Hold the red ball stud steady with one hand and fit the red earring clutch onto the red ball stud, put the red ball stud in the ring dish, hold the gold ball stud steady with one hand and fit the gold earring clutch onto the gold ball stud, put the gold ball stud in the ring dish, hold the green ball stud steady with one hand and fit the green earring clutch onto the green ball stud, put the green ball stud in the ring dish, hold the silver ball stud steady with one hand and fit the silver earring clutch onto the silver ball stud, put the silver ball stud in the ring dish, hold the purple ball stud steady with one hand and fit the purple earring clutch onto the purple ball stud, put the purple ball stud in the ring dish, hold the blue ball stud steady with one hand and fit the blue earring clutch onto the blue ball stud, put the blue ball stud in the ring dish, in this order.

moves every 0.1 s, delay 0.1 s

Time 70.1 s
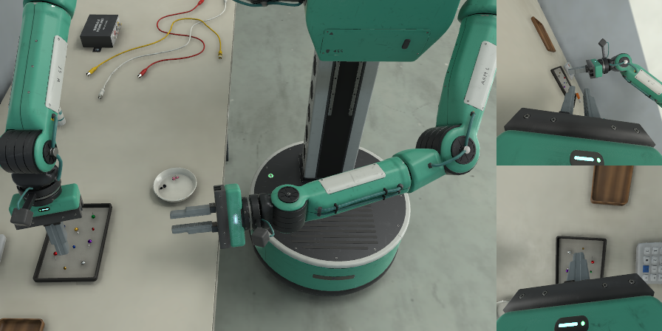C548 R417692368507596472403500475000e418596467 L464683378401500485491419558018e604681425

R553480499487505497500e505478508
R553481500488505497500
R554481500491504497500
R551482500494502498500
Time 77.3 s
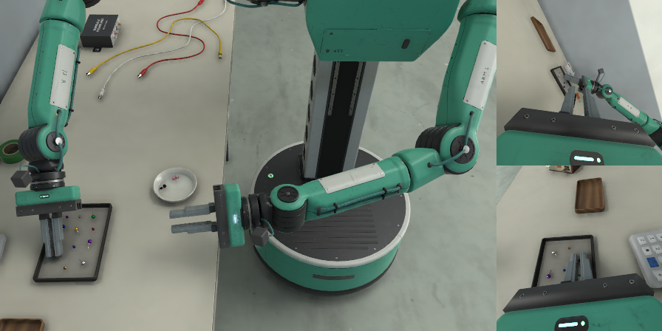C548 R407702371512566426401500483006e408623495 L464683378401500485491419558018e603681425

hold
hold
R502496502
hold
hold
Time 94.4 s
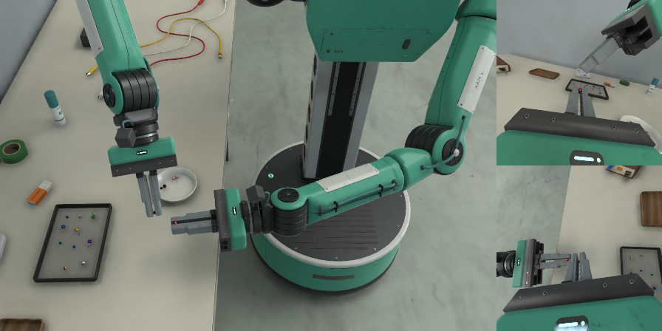C548 R459673375515580441403500476004e423575479 L464684377401500484484500599006e600686431

hold
R501499501
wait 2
R509499500
R518499498
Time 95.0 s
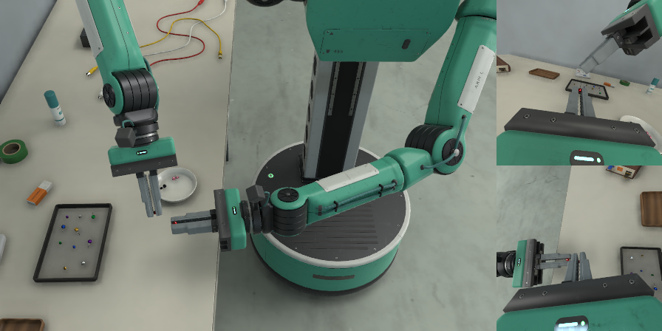C548 R459673375515580441403500476004e423575479 L464684377401500484484500599006e600686431

R521500498500500501500
R517500499
R511500500
R506501501
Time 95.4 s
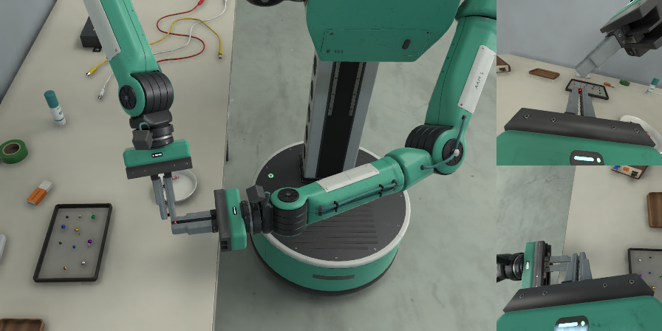C548 R466673374514580441403499476004e424575475 L464684377401500484484500599006e600686431

R503502502
R501502502e500501497
R501501501e501500496
R501500501e501500496
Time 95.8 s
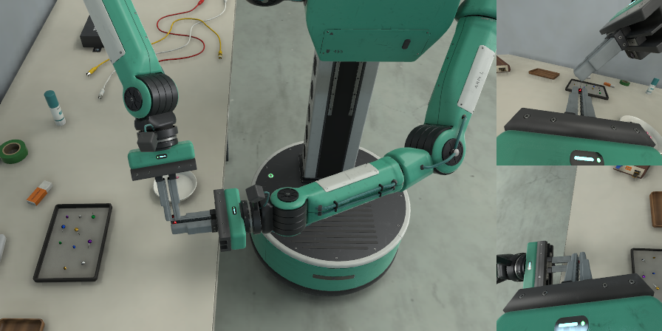C548 R467674374514580441403500476004e424577474 L464684377401500484484500599006e600686431

Re501500497
hold
hold
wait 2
R502500502
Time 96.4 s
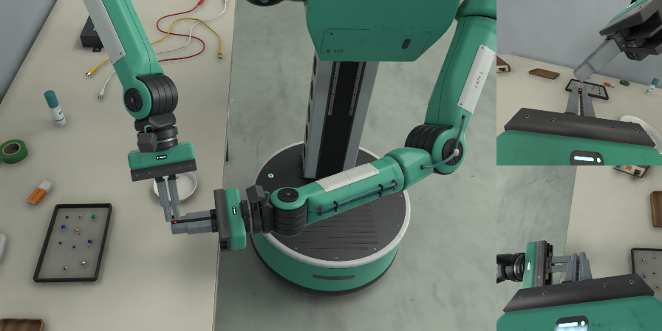C548 R467675374514580441403500476004e424577474 L464684377401500484484500599006e600686431

R502502502
R502503501
R501502501
R501502501
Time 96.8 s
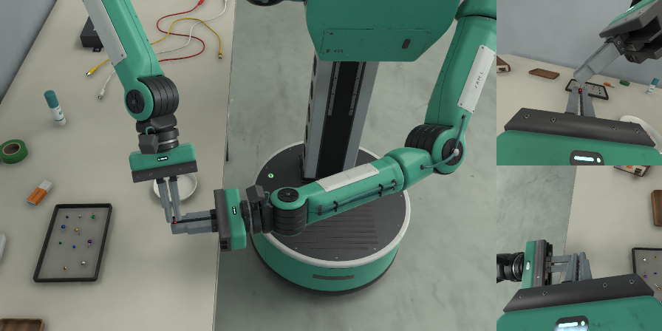C548 R467676374514580441403500476004e423578474 L464684377401500484484500599006e600686431

R501502502
R501502502
hold
hold
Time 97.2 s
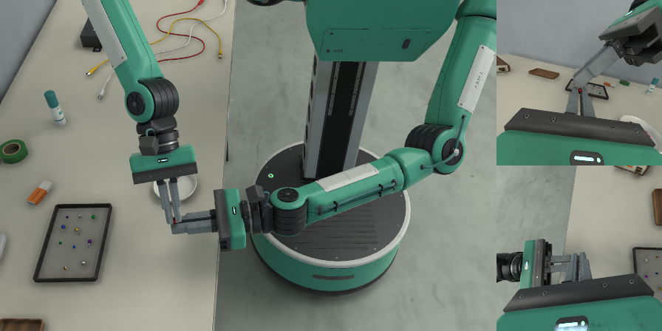C548 R467677374514579441403500476004e422579474 L464684377401500484484500599006e600686431

hold
R501501501
R501502501
R501502502
R501502502
hold
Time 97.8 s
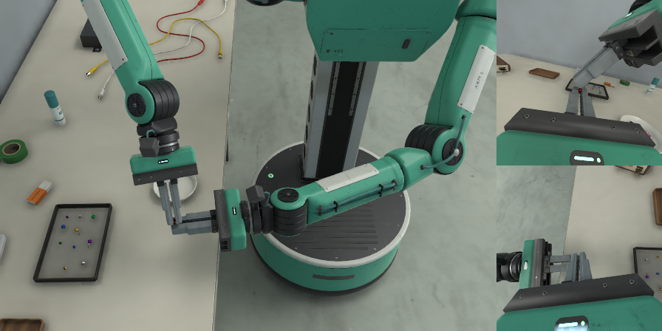C548 R467678374514579441403500476004e422580474 L464684377401501484484500599006e600686431

R501501501
R501501501
hold
hold
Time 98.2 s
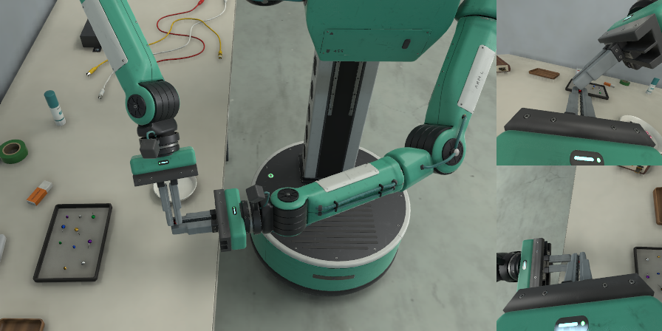C548 R467678374514579441403500476004e422581473 L464684377401500484484500599006e600686431

hold
R501498501
R501497501
hold
hold
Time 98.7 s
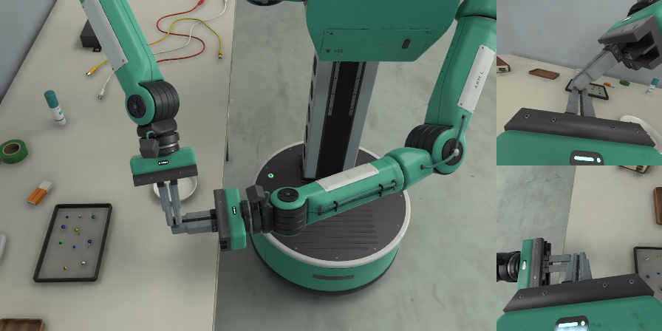C548 R467678374514580441403500476004e422581473 L464684377401500484484500599006e600686431

hold
L501499501500500500514
L501499501500500500512
hold
hold
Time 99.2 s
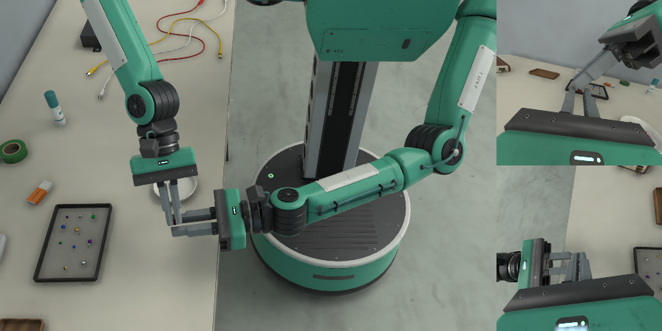C548 R467678374514580441403500476004e422580473 L464684377401500484484500599018e600686431

R498497501
R493493500e506489499
R489492504e505488504
R488493513499500500500e499494514
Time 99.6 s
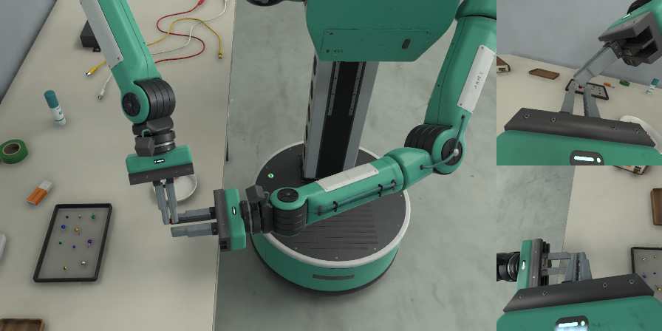C548 R465676374515580441403500476004e423579474 L464684377401500484484500599018e600686431

R491499523497500499500e487512528
R496506531495500499500e476532540
R499511534493500498500e475541545
R502511532492500498500e481539542
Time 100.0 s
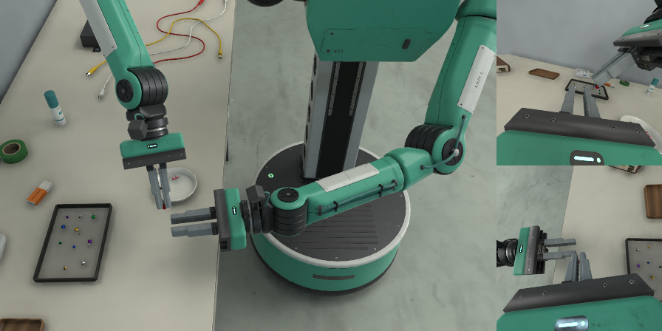C548 R461677384515576437403500476004e418583486 L464684377401500484484500599018e600686431

R504511529492499498500 L502499501
R505510526492499499500
R504510526493499498500
R503510522495500498500
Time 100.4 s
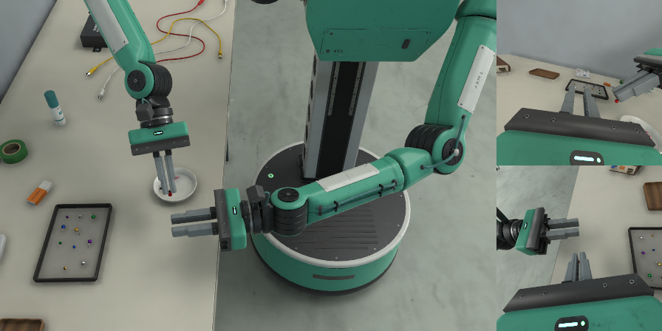C548 R461682396518567428403500475004e411597503 L464684377401500484484500599018e600686431

R502509515496500499500
R501509510
R501508509498500500500e498512509
R501507509498499500500e498515512
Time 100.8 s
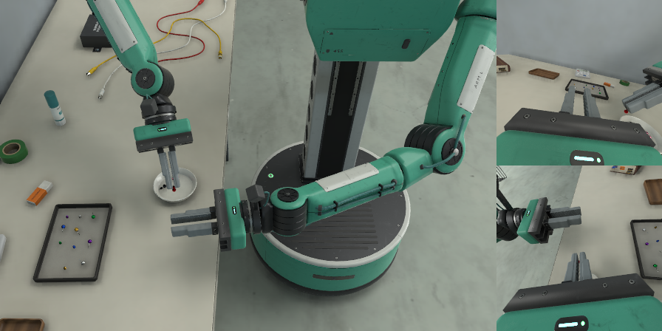C548 R461687402519563425403500475004e410604512 L464684377401500484484500599018e600686431

R501506509497499500500e498518515
R501507509e499523516
R501507509498500500500e500524517
R502507508498500499500e500522516
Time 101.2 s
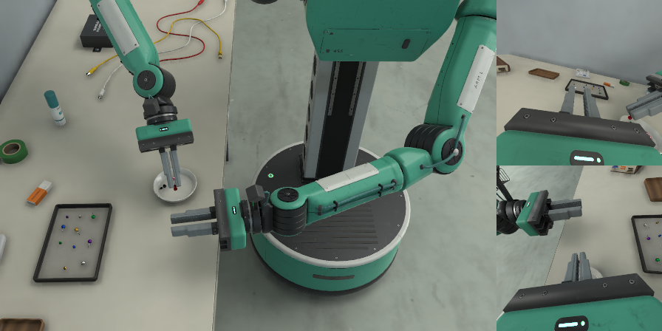C548 R461690405520560423403500475004e410610517 L464684377401500484484500599018e600686431

R502511506498500499500e500525512
R501516503499500500500e499526506
R501513501e499518501
hold
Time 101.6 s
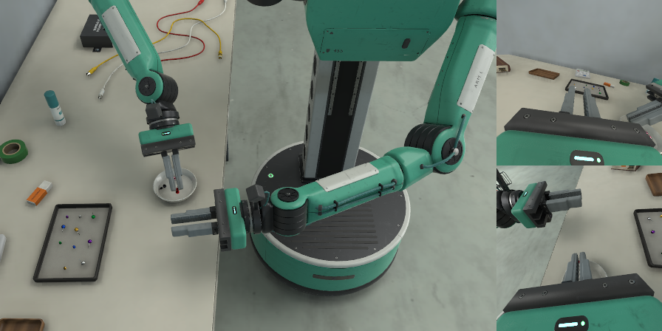C548 R461696407520558421403500475004e410621522 L464684377401500484484500599018e600686431

R501500502
R501499502
hold
hold
R500499501
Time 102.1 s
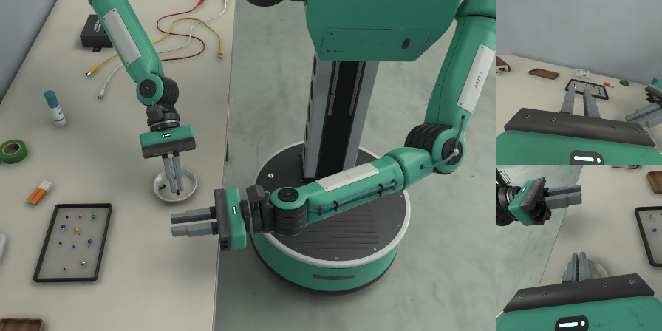C548 R461696407520559422403500475004e410622522 L464684377401500484484500599018e600686431

R500500504
R499500506
R499500506
R499501506
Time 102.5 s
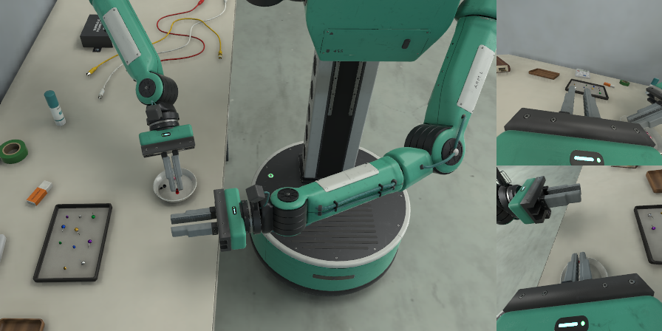C548 R460697409520559422403500475004e410622524 L464684377401500484484500599018e600686431

R500502505
R500503502
R501504501
R501504500
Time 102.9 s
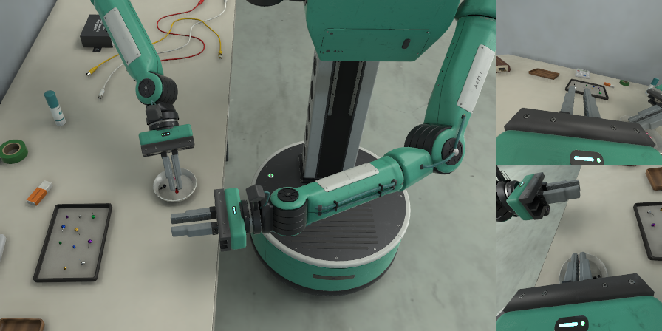C548 R460698410520559422403500475004e411623525 L464684377401500484484500599018e600686431

R501503501
R501503501
R500502501
R500501501
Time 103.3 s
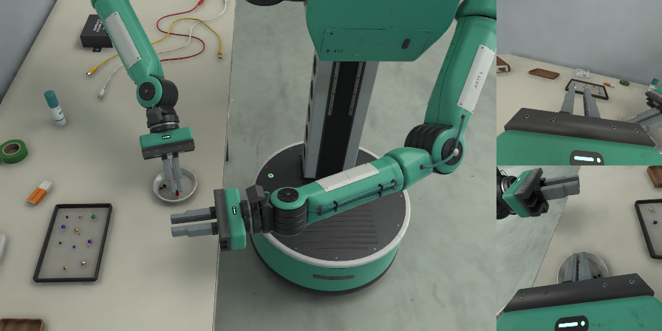C548 R460700410520559422403500475004e411626526 L464684377401500484484500599018e600686431

R501501501
R501501501
R501502501
R501502501
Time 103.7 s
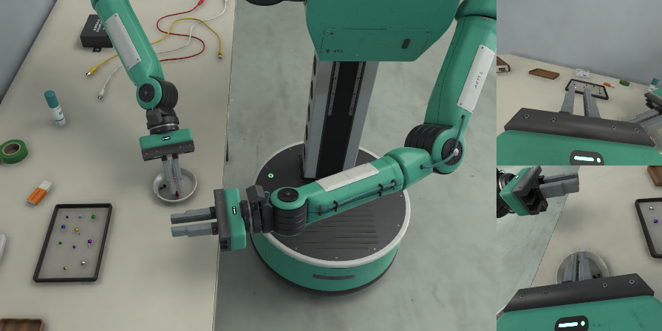C548 R460701410520559422403500475004e411627526 L464684377401500484484500599018e600686431

R501502501
R501499501
hold
hold
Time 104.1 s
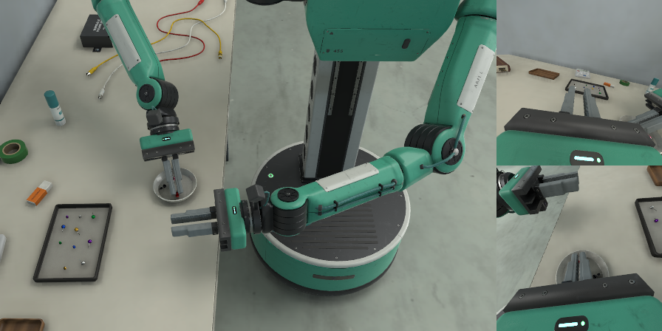C548 R460701410520559421403501475004e411628527 L464684377401500484484500599018e600686431

hold
hold
hold
R501499500500500500514
R501499500500499500511
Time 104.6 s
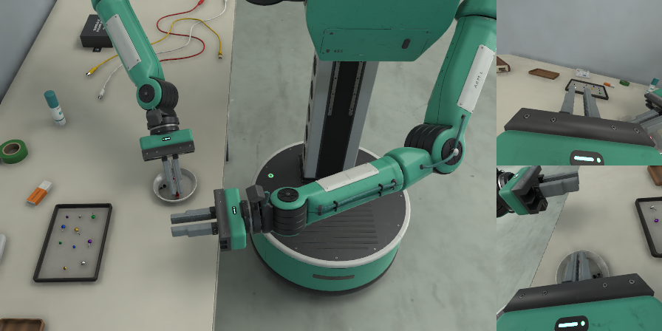C548 R460701410520559422403500475004e411628526 L464684377401500484484500599018e600686431

hold
R501495502
R500490504
R495485502e502495508 L501498502505500501500
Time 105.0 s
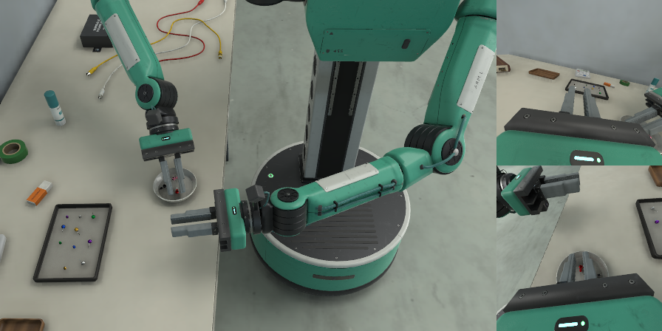C548 R460700410521559422403501474015e411627526 L464684377401500484484500599018e600686431

R489481497 L501498502512500502500
R481482491502500501497e499482496 L501498502518500503500e499498498
R475488487506498503500e496477485 L501498502520500503500e498499499
R472492485508497504500e496478480 L501498502521500503500e501495495
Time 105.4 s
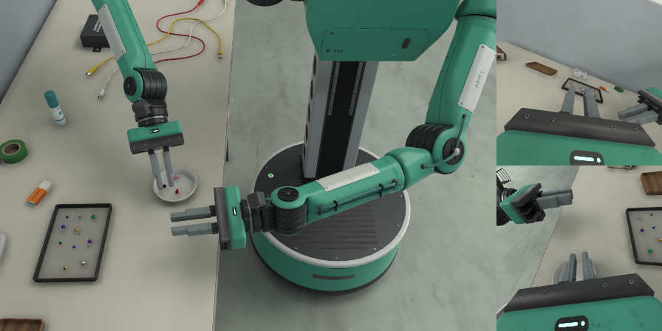C548 R452693407521562425404500473012e411619526 L464684377401500484485476596018e601686430

R470495484511496505500e496484478 L501498502522500503500
R469497483514495506500 L501498502523500504500
R467497482516494507500 L501498502525500504500
R463499481519493508500 L501498502527500504500
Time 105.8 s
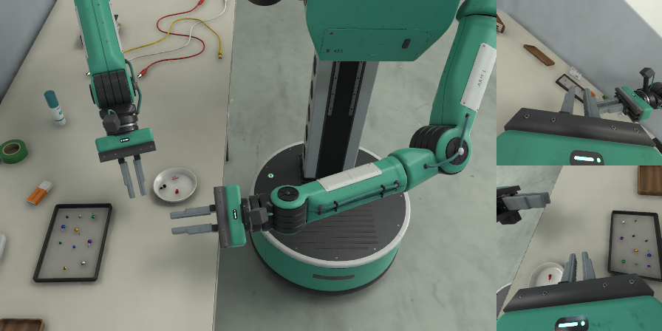C548 R440692401521575437406498467012e410615519 L464683378401500484487448585018e602684428

R460500479521492509500 L501498502527500504500
R459501478521491509500 L501498502522500504500
R458504478520492509500 L501498502515500503500
R460510480516494508500 L501498502507500501500
